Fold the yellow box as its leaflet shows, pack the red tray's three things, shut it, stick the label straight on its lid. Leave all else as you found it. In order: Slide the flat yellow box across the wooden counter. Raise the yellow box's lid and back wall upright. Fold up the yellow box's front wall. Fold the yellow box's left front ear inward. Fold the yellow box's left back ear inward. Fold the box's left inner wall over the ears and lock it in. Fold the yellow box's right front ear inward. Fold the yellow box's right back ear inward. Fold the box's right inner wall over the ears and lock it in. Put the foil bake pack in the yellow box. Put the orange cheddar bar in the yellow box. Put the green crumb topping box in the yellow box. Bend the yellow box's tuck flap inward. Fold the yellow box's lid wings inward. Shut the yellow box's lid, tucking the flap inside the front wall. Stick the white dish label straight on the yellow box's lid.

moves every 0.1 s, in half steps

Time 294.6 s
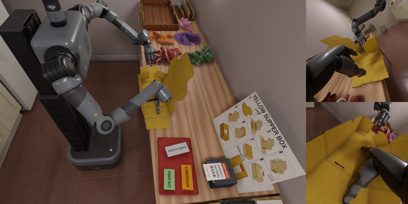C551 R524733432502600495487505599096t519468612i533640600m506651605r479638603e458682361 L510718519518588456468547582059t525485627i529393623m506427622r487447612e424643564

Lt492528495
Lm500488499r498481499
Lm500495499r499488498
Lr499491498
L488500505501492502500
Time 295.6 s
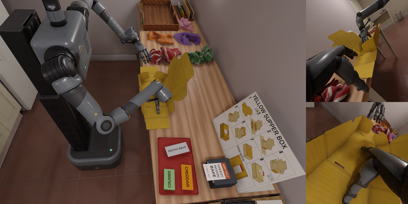C551 R524733432502600495488505599096t519468612i533640600m506651605r479638603e458682361 L494716523526590466443543571096t517513622i529394624m506393625r482393621e404628567

L441496514504468505500e466412495
L450498512503472503500e492416491
L454498508503476503500e525412486
L460502506501478502500
L462514502499476496500
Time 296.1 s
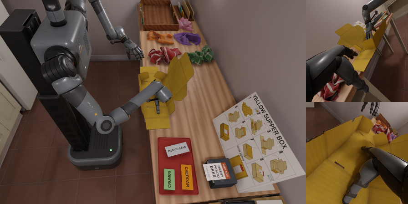C551 R524733432502600495488505599096t519468612i533640600m506651605r479638603e458682362 L479715526530592475426539555096t517513622i529394624m506393625r482393621e406604565

L466526500497476487500
L476536497492480478500e427574513
L484546490488482474500e402618506
L490550482487484469500
L490550479487486469500
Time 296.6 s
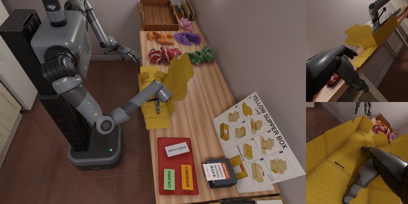C551 R524733432502600495488505599096t519468612i533640600m506651605r479638603e457682361 L473724524553581475428559536096t517513622i529394624m506393625r482393621e388625565

L493548477487488469500
L492550478487488469500
L492550478485486471500
L497548479488486471500
L507542481492484472500
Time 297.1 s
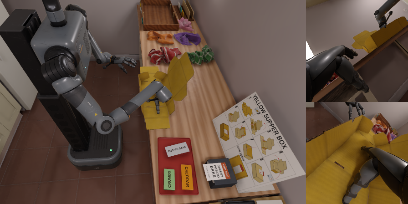C551 R524733432502600495488505599096t519468612i533640600m506651605r479638603e457682362 L472736519578558475445582519096t517513622i529394624m506393625r482393621e379654555

L517538483495482473500
L521536484496482471500
L522536486498480473500
L522536486496480474500
L521534484496482474500
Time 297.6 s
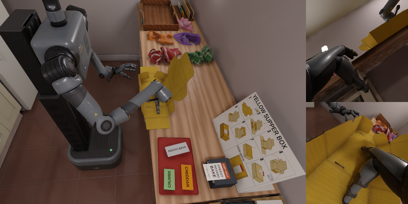C551 R524733432502600495488505599096t519468612i533640600m506651605r479638603e457682362 L477745515594533489467594507096t517513622i529394624m506393625r482393621e383677539

L522534486498482473500
L525534486496480474500
L525530486497482479500
L529524491498486483500
L534516497499492490500
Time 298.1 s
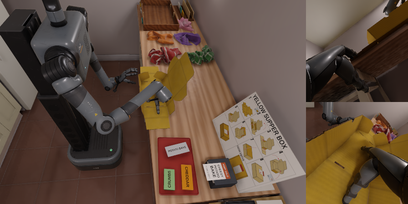C551 R524733432502600495488505599096t519468612i533640600m506651605r479638603e457682362 L483752512599510504490599500096t517513622i529394624m506393625r482393621e399692519

L538506501499496496500
L541502507
L538500507
L524500503
hold
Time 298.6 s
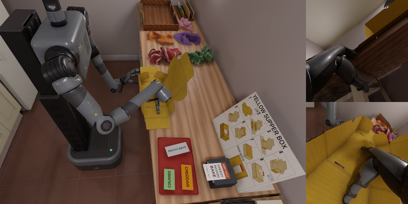C551 R524733432502600495488505599096t519468612i533640600m506651605r479638603e457682362 L492752513600508505492600499096t517513622i529394624m506393625r482393621e408694515

hold
hold
hold
L501484504500504506500t499488502i499506501m500506500r501506500
L500464506499508511500t499482502i499511501m500511500r501511500e438470569
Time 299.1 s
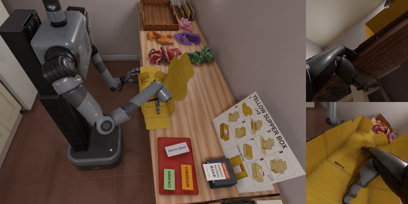C551 R524733432502600495487505599096t519468612i533640600m506651605r479638603e457682362 L492750513599511503489599499094t517507623i529399625m506396625r482396621e405693518

L498452507502512517500t500483501i499511500m500512500r501512500
L498450507501516523500t500488500i499508499m500512500r501512500
L499448508501518528500t500489500i499508499m500512500r501512500
L502448506502518530500i499512500m500512500r501512500
L504448505504518529500t500496500i499507500m500507500r501507500
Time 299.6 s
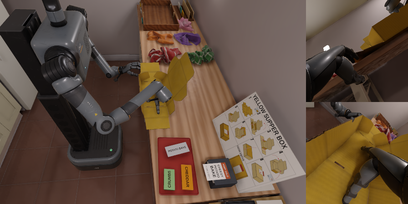C551 R524733432502600495488505599096t519468612i533640600m506651605r479638603e458682362 L491737515593535489466594505055t517488624i527416625m506416625r484415621e387678539

L504448502504518529500t501490499m500499500r500504500
L508448501504518526500t501480497i500506500m500501499r500502500
L511448498505518524500t502473494i499511499m500504499r500502500e495428552
L515450495507520520500t501482496i499511499m500506499r500503500
L518452493507522518500t499515502i500499500m500503501
